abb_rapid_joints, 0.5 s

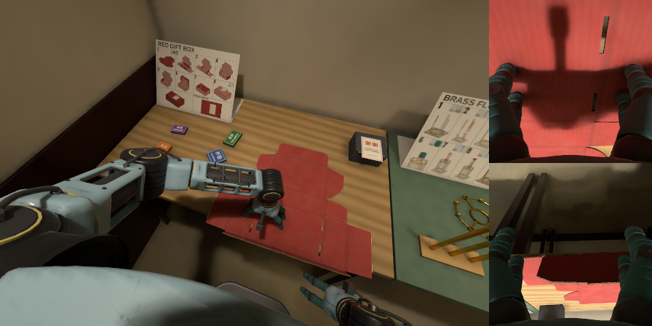R joints 28 63 -98 135 1 -70 3, 237 -179 811, 33 4 -94, -2 100 3, 112, tips 19 -66 131, 19 66 131, -19 66 131, -19 -66 131. L joints 50 22 -90 85 52 -73 -20, 398 52 774, 1 0 -100, -1 100 0, 112, tips 19 66 131, 19 -66 131, -19 -66 131, -19 66 131. Torso joints 783. Base. Head 20 54. Camera 119 24 1473, 55 20 -81, 34 -94 0
T_ROB_R: MoveAbsJ [27.6,62.8,-97.6,135.3,1.3,-70.3,2.9], vmax, fine, tool0;
T_ROB_R: g_MoveTo 111.7;
T_ROB_R: Set_thumb [18.5,-66.1,131.1];
T_ROB_R: Set_index [18.6,66.1,131.1];
T_ROB_R: Set_middle [-18.6,66.4,131.0];
T_ROB_R: Set_ring [-18.6,-66.3,131.2];
T_ROB_L: MoveAbsJ [49.6,21.7,-89.9,84.8,52.5,-72.9,-20.4], vmax, fine, tool0;
T_ROB_L: g_MoveTo 111.7;
T_ROB_L: Set_thumb [18.5,66.3,131.2];
T_ROB_L: Set_index [18.6,-66.3,130.9];
T_ROB_L: Set_middle [-18.6,-66.0,130.9];
T_ROB_L: Set_ring [-18.6,66.4,131.1];
Set_torso [783.0];
Set_base [0.0,0.0,0.0];
Set_head [20.0,54.4];

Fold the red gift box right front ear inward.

T_ROB_R: MoveAbsJ [31.3,83.4,-95.8,133.7,16.9,-46.7,-9.6], vmax, fine, tool0;
T_ROB_R: Set_index [18.6,66.0,131.1];
T_ROB_R: Set_middle [-18.6,65.9,131.2];
T_ROB_R: Set_ring [-18.6,-66.2,131.2];
T_ROB_L: MoveAbsJ [49.0,21.4,-90.3,83.6,52.3,-72.0,-21.0], vmax, fine, tool0;
T_ROB_L: g_MoveTo 101.4;
T_ROB_L: Set_thumb [18.7,59.4,133.2];
T_ROB_L: Set_index [18.6,-54.6,134.7];
T_ROB_L: Set_middle [-18.6,-58.6,134.0];
T_ROB_L: Set_ring [-18.6,56.4,133.1];
Set_base [0.0,0.1,0.0];
